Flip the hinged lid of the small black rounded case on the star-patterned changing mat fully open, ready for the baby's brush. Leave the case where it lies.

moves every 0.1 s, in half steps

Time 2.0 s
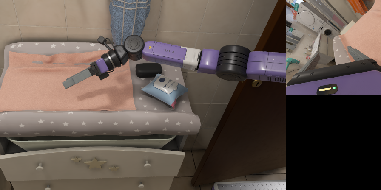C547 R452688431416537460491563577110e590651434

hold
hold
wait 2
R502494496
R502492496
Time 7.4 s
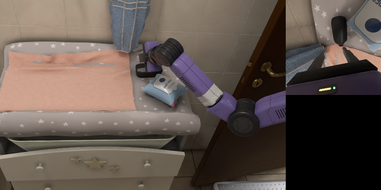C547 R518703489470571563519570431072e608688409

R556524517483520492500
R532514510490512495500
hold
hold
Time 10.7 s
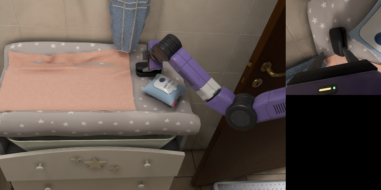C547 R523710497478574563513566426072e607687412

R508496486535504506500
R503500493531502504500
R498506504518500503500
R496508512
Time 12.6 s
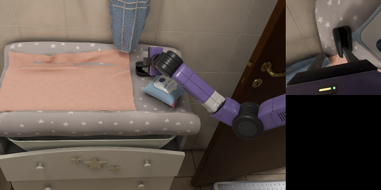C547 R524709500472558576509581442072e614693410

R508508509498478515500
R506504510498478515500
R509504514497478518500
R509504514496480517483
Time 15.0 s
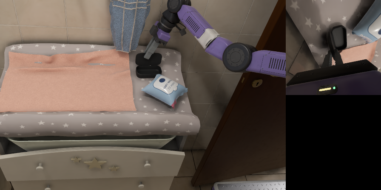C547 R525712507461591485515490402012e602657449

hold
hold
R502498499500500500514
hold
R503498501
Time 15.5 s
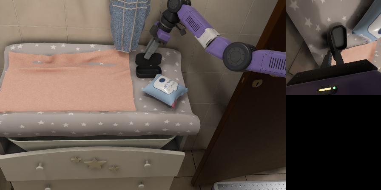C547 R524712507461591485515490402016e602656450

hold
R500494500
R502492499
R503486501
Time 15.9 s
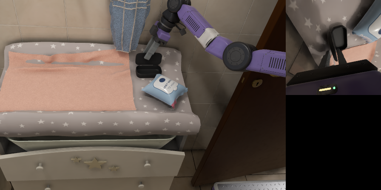C547 R525712507461591485515490402026e602656450

R507468503506500501500
R510448505510500501516
R514434500515500502500
R517426494524500504529
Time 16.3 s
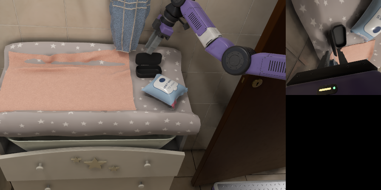C547 R526702508460591491515497401041e601659446

R519432474529500505500
R519444459528500503500
R511468469517500501500
hold
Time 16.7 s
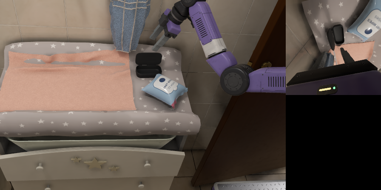C547 R530690503457590509514516402055e601670435

R502498499
R502498499500500500500
hold
hold
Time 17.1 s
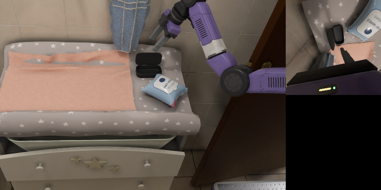C547 R530691502458590509514516402055e601670435

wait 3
R503496501
hold
hold
R502498499
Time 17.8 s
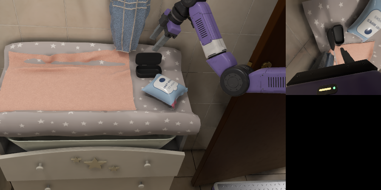C547 R530691503458590509514516402055e601670435

hold
hold
hold
hold
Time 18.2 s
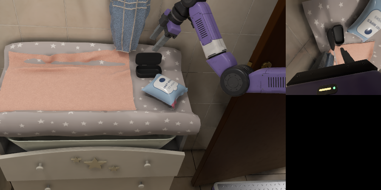C547 R530691503458590509514516402055e601670435

done
